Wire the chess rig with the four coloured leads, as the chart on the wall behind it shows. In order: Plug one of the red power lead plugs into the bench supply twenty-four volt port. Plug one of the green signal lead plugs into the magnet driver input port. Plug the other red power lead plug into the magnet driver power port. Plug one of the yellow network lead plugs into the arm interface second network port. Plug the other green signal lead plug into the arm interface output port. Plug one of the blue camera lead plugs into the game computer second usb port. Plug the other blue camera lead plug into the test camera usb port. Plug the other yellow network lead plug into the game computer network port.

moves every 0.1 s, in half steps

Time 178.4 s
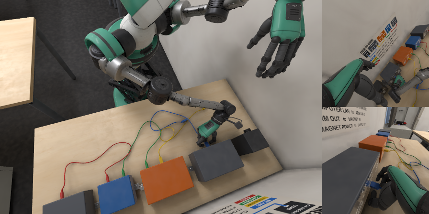C563 R572687289515585449406496467017t517524607i517569608m506544574r490540569l478540558e508631333 L575573329498600492505508600096t515512623i521394624m504394625r487393622l472396602e568587412

Rr500500502l501500501
Rt500503500i500496500r500500499l501499502
R498502500t501505500i501495500r500500497
R500504500i501495500
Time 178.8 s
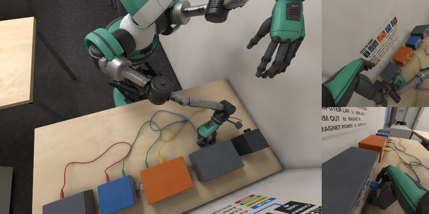C563 R572687289515585449406496467012t517528606i518565608m506544574r490540567l479539560e508631333 L575573329498600492505508600096t515512623i521394624m504394625r487393622l472396602e568587412

Ri501494500
R500500500i500495500
Rt500501500i500495500
Rt500502500i500494500
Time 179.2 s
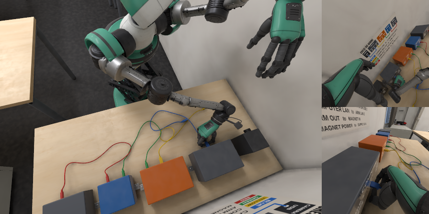C563 R572687289515585449406496467007t518530606i518560609m506544574r490540566l479539560e508632333 L575573329498600492505508600096t515512623i521394624m504394625r487393622l472396602e568587412

Rt500504500i500500499
Rt500501500i500498499
R502498498t501507497i502492496m500500499r500500498l500500498
R502496494t501512494i503486493m500500497r500500497l500500497
R504494492t502516492i504483490
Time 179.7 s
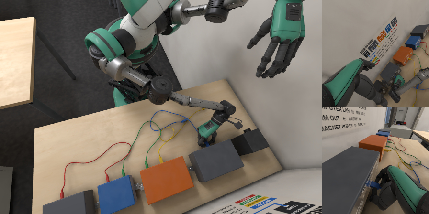C563 R572687289514585450406496467005t518532606i519559609m506544573r490540565l479539558e509632334 L575573329498600492505508600096t515512623i521394624m504394625r487393622l472396602e568587412

Rm500500497r500500497l501500497
Rm500500497r500500497
Rm500500497r500500497l501501498
Ri504483490m500500497r500500497l500500498
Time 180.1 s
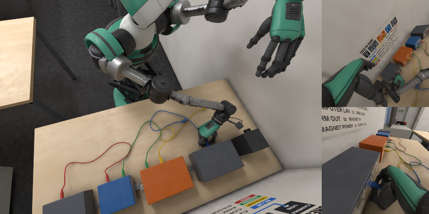C563 R573687289515585449406496467004t517533606i518560609m506544568r491540561l479539555e509631335 L575573329498600492505508600096t515512623i521394624m504394625r487393622l472396602e568587412

hold
Rm500500497r500500497l500500498
hold
Rt502515492m500500498
R498498496t501509496i502490494m500500501r500500501l500500501
R498498498t500500499i500501497m500500506r499500505l501499502
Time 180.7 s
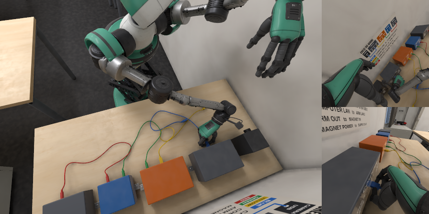C563 R573687289515585449406496467005t517533607i518560609m506544565r491540558l479539553e509631334 L575573329498600492505508600096t515512623i521394624m504394625r487393622l472396602e568587412

Rt500493500i499509499m500500509l500499505
Rt500491501i499510499m500500506r500500504
R498498500t500491501i499509500m500499503r500500503
Rt500497500i499503500m500500502r500500504l500500502
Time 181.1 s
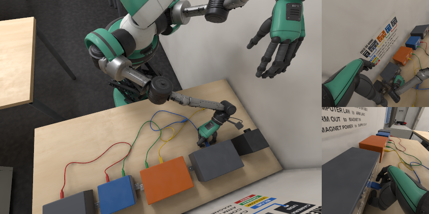C563 R572686289515585449406496467017t517524607i517569607m506543573r490540563l479538558e509631334 L575573329498600492505508600096t515512623i521394624m504394625r487393622l472396602e568587412

Rr500500504
Ri500499500r500501504
Rt500501500l500501501
hold
hold
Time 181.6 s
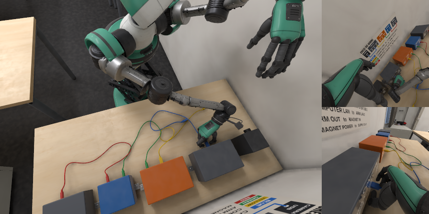C563 R572686289515585449406496467017t517524607i517569607m506544575r490540567l478539559e508631334 L575573329498600492505508600096t515512623i521394624m504394625r487393622l472396602e568587412

R494482518
R489466538
R481450566r500500499
R475450586r500500498e484442472
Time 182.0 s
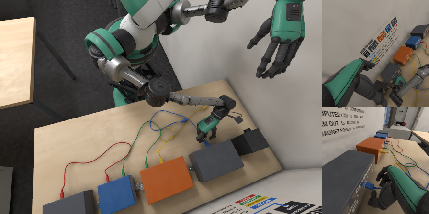C563 R570681296515585449406497467017t517525607i517569607m506544575r490540568l478539560e506628328 L575573329498600492505508600096t515512623i521394624m504394625r487393622l472396602e568587412

R473460582e488432484
R475472562e496440498
R485486534e500468502
hold
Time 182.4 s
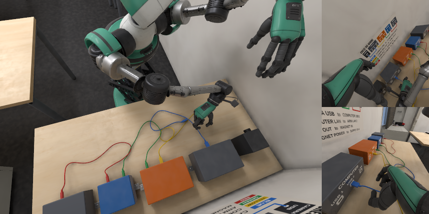C563 R566675308515584449406497466017t517525607i517569607m506544575r490540566l478539560e504617326 L575573329498600492505508600096t515512623i521394624m504394625r487393622l472396602e568587412

hold
hold
hold
hold
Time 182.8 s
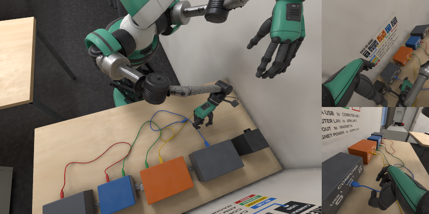C563 R566675308515585449406496467017t517525607i517569607m506544575r490540566l478539560e504616327 L575573329498600492505508600096t515512623i521394624m504394625r487393622l472396602e567587412

hold
R498498502
hold
hold
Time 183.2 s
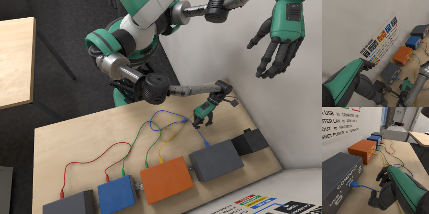C563 R566675309515585449406496467017t517525607i517569607m506544575r490540566l478539560e504616326 L575573329498600492505508600096t515512623i521394624m504394625r487393622l472396602e568587412

hold
Rt502505503i502495502m499496500r500495499l502497499
Rt502512503m499500505
Rt502516500i502496502m499502507r500495498l502497500
Rt502517498i502499502m500502507r500497500l501498501
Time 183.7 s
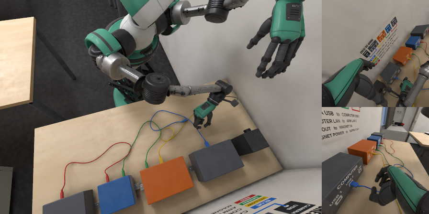C563 R566675309515585449406496467005t519535609i519565609m505543579r490536565l480536559e504616326 L575573329498600492505508600096t515512623i521394624m504394625r487393622l472396602e568587412

Rt502517497i502501503m500503507r500497501l501498502
Rt502516497m500503507r500498502l501499502
Rt502514498i501502503m500504507l501499502
Rt501512500i500502503m500504507
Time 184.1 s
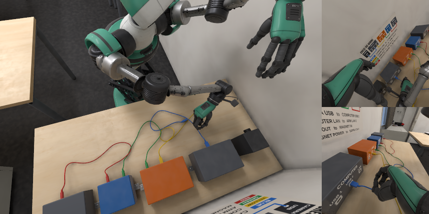C563 R566675309515585449406496467000t521555606i521567613m505547589r491533568l480534561e504616326 L575573329498600492505508600096t515512623i521394624m504394625r487393622l472396602e568587412

Rt500508501i500502502m500505507
Rt499505502i500502502m499505506l501500501
Rt499503503i500502502m499505506
Rt499501503m499506506
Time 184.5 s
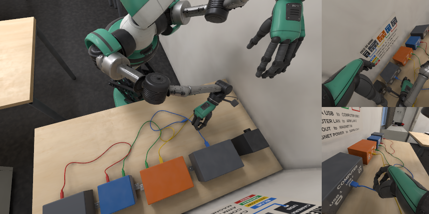C563 R566675309515585449406496467000t520560610i521572617m505553596r491533568l480534562e504616326 L575573329498600492505508600096t515512623i521394624m504394625r487393622l472396602e568587412

Rt499500503i500501502m499506506
R496498502502494500500t499499502i500502502m500507506
R488496506502480502500t499499502i500502502m500507506e484472484
R476494512502464506500i500503502m501507505e468452471
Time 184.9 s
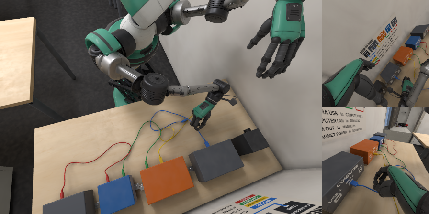C563 R565675309517585451408496461000t519559613i521574619m504560603r491533568l480534562e503614325 L575573329498600492505508600096t515512623i521394624m504394625r487393622l472396602e568587412

R466492515502452508500t500499502i500503502m500508505
R460494519504444512500t500498502i500503502m500508505
R460494517504440512500t500497503i500503502m500508504e441472451
R460498517502440512500t499498502i500503501m500509504e441480455
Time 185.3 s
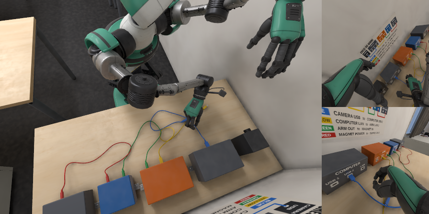C563 R557674313529588462433491426003t519557616i521578622m505571610r491533568l480534562e493606316 L575573329498600492505508600096t515512623i521394624m504394625r487393622l472396602e568587412

R460502517500440512500i500503502m500507503e441478461
R462504519498440512500i500503502m500505503
R462508519498440512500i500503501m500503503
R462512517498440510500i500504501m500502503
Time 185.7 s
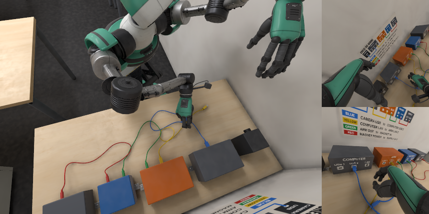C563 R550675318535590475470486406009t518556617i521582624m505578614r491533568l480534562e481601309 L575573329498600492505508600096t515512623i521394624m504394625r487393622l472396602e568587412

R462514517496440510500i500505501m500502503
R462518519494440510500m500503503
R462520519492440510500i500504501
R462524517492442508500i500504500m500503502
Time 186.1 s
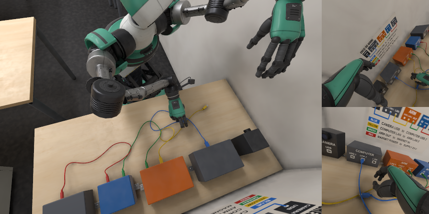C563 R543678321537592486508482402012t518556617i521587625m504580617r491533568l480534562e468598304 L575573329498600492505508600096t515512623i521394624m504394625r487393622l472396602e568587412

R464524515494444506500i500504500m500503502
R470522513494452504500i500504500m500503502e430516479
R476518512494462504500m500503502e438530479
R484514510496474504500m500503502e452530485
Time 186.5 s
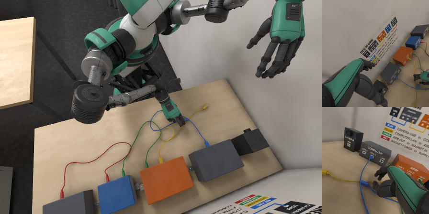C563 R536683325537593495543478412017t518556617i521592625m504584620r491533568l480534562e454601300 L575573329498600492505508600096t515512623i521394624m504394625r487393622l472396602e568587412

R492506504m500503502
Rm500503502
R500498500500500498500m500503502
Rm500503502
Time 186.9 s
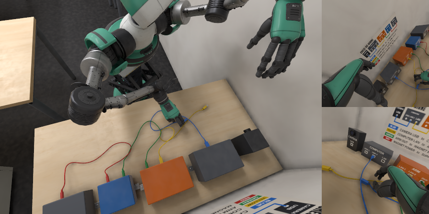C563 R536684325537593496546478414019t518556617i521592625m504588622r491533568l480534562e451603299 L575573329498600492505508600096t515512623i521394624m504394625r487393622l472396602e568587412

Rm500503502
Rm500503502
Rm500503502
Rm500503501
R502500498
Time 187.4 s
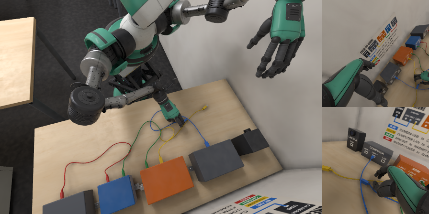C563 R536684325537593496546478414021t518556617i521592625m504593625r491533568l480534562e451603299 L575573329498600492505508600096t515512623i521394624m504394625r487393622l472396602e568587412

hold
hold
hold
Ri500501500m500508500
hold
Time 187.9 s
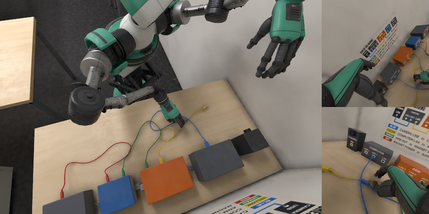C563 R536684325537593496546477414024t518556617i521592625m504597625r491533568l480534562e451603299 L575573329498600492505508600096t515512623i521394624m504394625r487393622l472396602e568587412

hold
Rm500502500
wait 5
R506504506498502500500
R516510514496502498500
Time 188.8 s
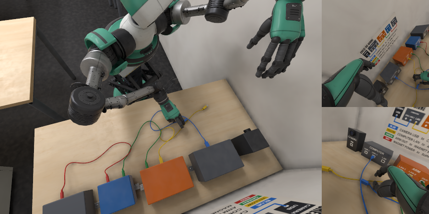C563 R536684325537593495545477414026t518556617i521593625m504601625r491533568l480534562e452603299 L575573329498600492505508600096t515512623i521394624m504394625r487393622l472396602e568587412

R524520522494504498500
R526528524492504496500
R518530518
R508526508
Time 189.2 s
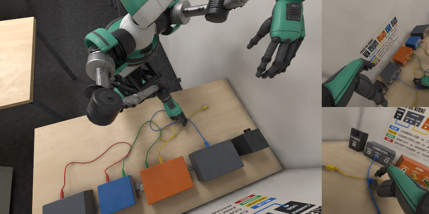C563 R541689329539592490543472414026t518556617i521593625m504601625r491533568l480534562e464607301 L575573329498600492505508600096t515512623i521394624m504394625r487393622l472396602e568587412

R500516502
hold
R500500500
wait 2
R500500500
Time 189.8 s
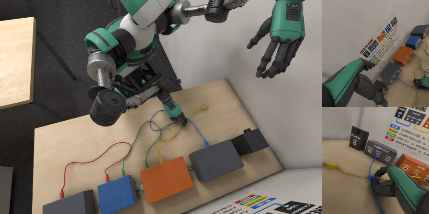C563 R541691329539591490543472414026t518556617i521593625m504601625r491533568l480534562e466609301 L575573329498600492505508600096t515512623i521394624m504394625r487393622l472396602e568587412

R502504498
R502508496
R504510494
R502510496
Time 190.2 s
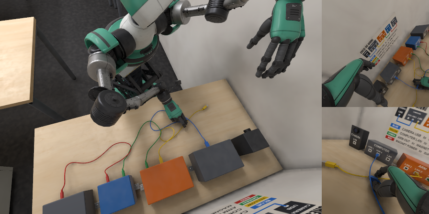C563 R542693328539591490543472414026t518556617i521593625m504601625r491533568l480534562e466609301 L575573329498600492505508600096t515512623i521394624m504394625r487393622l472396602e568587412

R502510498
R500506500
R500498500t500498502
Rt500497502
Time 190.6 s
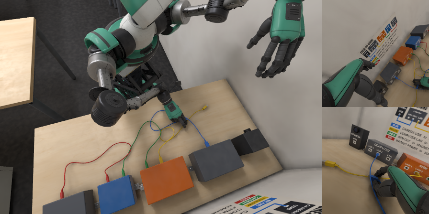C563 R542693328539591490543472414025t519557616i521593625m504602625r491533568l480534562e466610301 L575573329498600492505508600096t515512623i521394624m504394625r487393622l472396602e568587412

Rt500496502
Rt500497500
Rt501498499
Rt501500498
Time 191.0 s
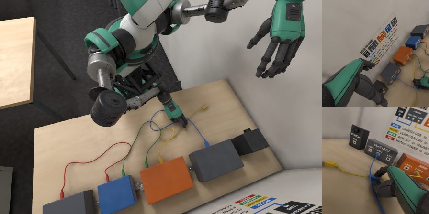C563 R542693328539591490543472414027t519555616i521593625m504602625r491533568l480534562e466610301 L575573329498600492505508600096t515512623i521394624m504394625r487393622l472396602e568587412

Rt500502497
R500500496t499501501
R502498492
hold
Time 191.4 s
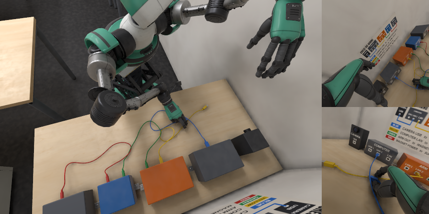C563 R542693327539591490543472414026t519556616i521593625m504602625r491533568l480534562e466610301 L575573329498600492505508600096t515512623i521394624m504394625r487393622l472396602e568587412

Rt500500501
hold
Rt500499501
hold
Rt500500499
Rt500501498
Rt500502497
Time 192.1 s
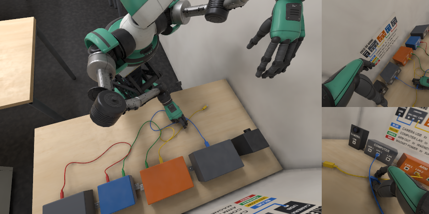C563 R542693327539591490543472414026t519557616i521593625m504602625r491533568l480534562e466610301 L575573329498600492505508600096t515512623i521394624m504394625r487393622l472396602e568587412

R500500502t500500501
Rt500499502
hold
Rt500499501
Rt500498501
R498498500
R498496500t500498500
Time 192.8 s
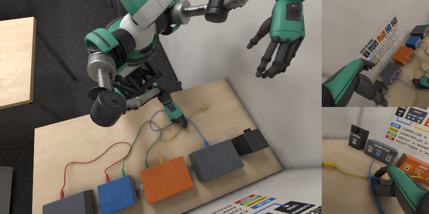C563 R542693327539591490543472414026t519557617i521593625m504602625r491533568l480534562e466610301 L575573329498600492505508600096t515512623i521394624m504394625r487393622l472396602e568587412

R498494502t500499498
Rt500499500
Rt500500501
hold
Rt500501500
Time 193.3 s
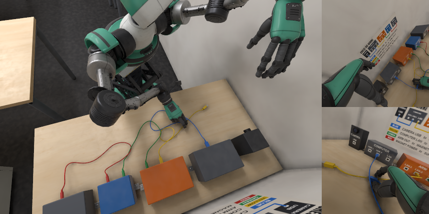C563 R542692328539591490543472414027t519555617i521593625m504602625r491533568l480534562e465609301 L575573329498600492505508600096t515512623i521394624m504394625r487393622l472396602e568587412

Rt500501500i500493501
Ri500483501
Ri501486501
Ri501487501
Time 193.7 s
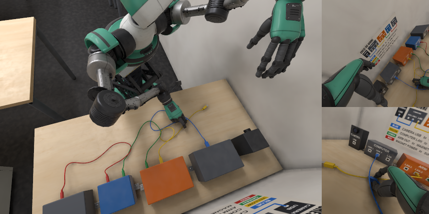C563 R542692328539591490543472414019t519556617i521579626m504602625r491533568l480534562e465609301 L575573329498600492505508600096t515512623i521394624m504394625r487393622l472396602e568587412

Ri500488500
Ri500488500
R500500500t500501499i500486499
Rt500502498i499484498
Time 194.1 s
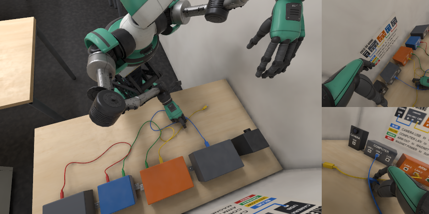C563 R542692327540591490543472414019t518554618i522573627m504602625r491533568l480534562e465609301 L575573329498600492505508600096t515512623i521394624m504394625r487393622l472396602e568587412

Rt501504496i499484497
Rt501506495
Rt502509494
Rt503513492
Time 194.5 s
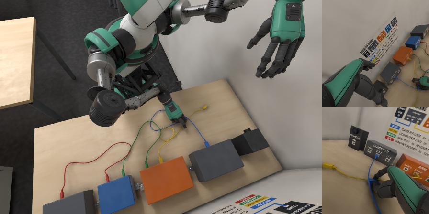C563 R542692327540591490543472414018t518554617i522572627m504602625r491533568l480534562e465609301 L575573329498600492505508600096t515512623i521394624m504394625r487393622l472396602e568587412

hold
hold
Rt501501501
R498500500t502501502
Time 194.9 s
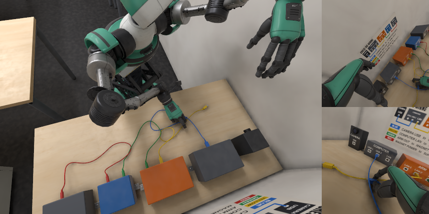C563 R542692327540591490543472414018t517554617i523572627m504602625r491533568l480534562e465609301 L575573329498600492505508600096t515512623i521394624m504394625r487393622l472396602e568587412

R492496496t503502502
R488490492t504506499
R486486490t504509496
R488486492t504514492
